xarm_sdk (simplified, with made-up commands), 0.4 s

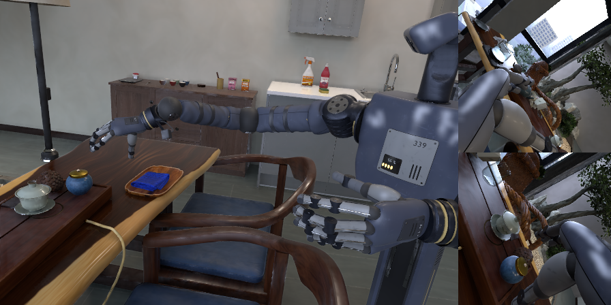R 620 -642 976, 23 -43 -87, 93 -16 33, 96, tips 15 -12 123, 21 106 124, 4 106 125, -13 107 122, -28 104 102. L 583 83 1146, 22 -97 5, -97 -22 4, 96, tips 15 12 123, 21 -106 124, 4 -106 125, -13 -107 122, -28 -104 102. Camera 980 335 1352, -61 -72 -34, -78 62 7
right.set_servo_cartesian([619.6, -642.2, 975.9, 159.5, 21.5, 72.5])
right.set_gripper_position(850)
right.move_thumb(15.0, -12.0, 123.1)
right.move_index(21.1, 105.7, 124.2)
right.move_middle(4.0, 106.3, 125.3)
right.move_ring(-12.5, 106.7, 121.6)
right.move_little(-28.1, 104.4, 102.2)
left.set_servo_cartesian([582.6, 82.5, 1146.3, 37.2, -86.4, 65.5])
left.set_gripper_position(850)
left.move_thumb(15.0, 12.0, 123.1)
left.move_index(21.1, -105.6, 124.2)
left.move_middle(4.0, -106.2, 125.3)
left.move_ring(-12.6, -106.9, 121.5)
left.move_little(-28.1, -104.4, 102.2)

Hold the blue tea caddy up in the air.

right.set_servo_cartesian([644.9, -660.2, 974.9, 158.2, 32.3, 74.8])
left.set_servo_cartesian([582.5, 82.6, 1146.3, 36.7, -86.4, 66.1])
